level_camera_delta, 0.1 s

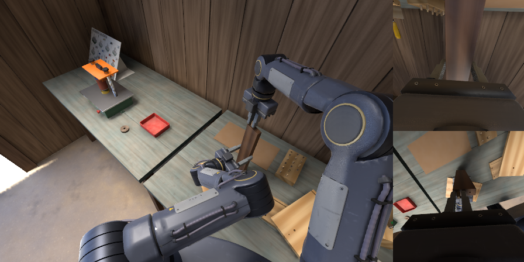R 208 501 474, 0 100 0, 52 0 -85, 13. L 210 676 458, 88 -1 48, -48 0 88, 60. Base. Head 12 49. Camera 840, 0 76 65, 100 0 0

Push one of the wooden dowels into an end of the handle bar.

R500500500500500500508 L500503500500500501490 B500500500
